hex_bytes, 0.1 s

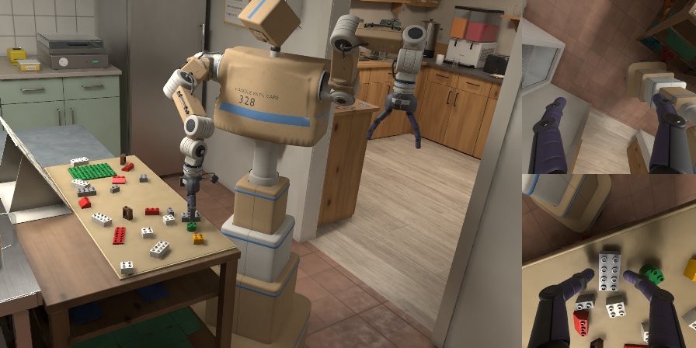R -168 794 1509, 0 100 0, 23 1 -97, 43, tips 0 -30 146, 0 29 147. L 444 448 1431, 0 100 0, -93 0 36, 126, tips 0 75 146, 0 -74 147. Base. Camera 831, 3 38 92, 100 -9 0

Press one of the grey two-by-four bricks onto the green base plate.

800800800800800800A8C800800800800800800800800800800800800000800800800800800800800800800
